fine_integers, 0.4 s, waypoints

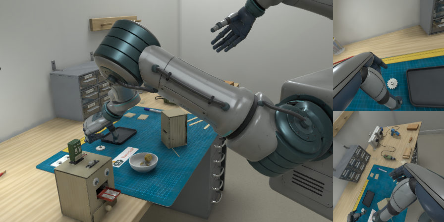R 503 -94 356, 41 76 -51, 57 -65 -50, 93, tips 15 -10 122, 21 103 119, 4 105 123, -13 105 119, -28 101 98. L 660 270 37, 26 -20 -95, -64 -77 -1, 51, tips 15 0 122, 15 -95 121, 6 -36 87, -9 -32 79, -18 -33 71. Camera -146 610 453, 74 -57 -35, -62 -79 -1
50281,-9446,35579,-21688,-5004,-8372,9310,1482,-972,12204,2128,10338,11906,393,10507,12291,-1256,10536,11947,-2838,10149,9843,66012,26994,3716,28222,-10149,4773,5091,1495,37,12222,1529,-9475,12102,607,-3633,8682,-903,-3185,7882,-1823,-3256,7083

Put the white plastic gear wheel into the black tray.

50290,-9443,35577,-21687,-5003,-8371,9310,1481,-970,12204,2128,10337,11907,393,10506,12291,-1256,10535,11947,-2838,10148,9843,66205,27154,1653,28203,-10112,4580,2927,1506,-1375,10775,1620,-7780,10561,644,-3624,8746,-910,-3167,7766,-1745,-3269,7075
